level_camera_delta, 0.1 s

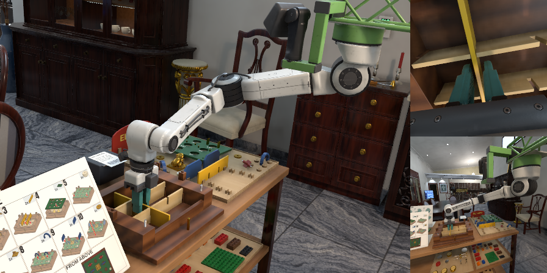R -136 662 1161, 0 100 0, 54 0 84, 20. Base. Camera 720, 3 35 94, 100 -8 0

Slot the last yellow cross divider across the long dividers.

R500493500
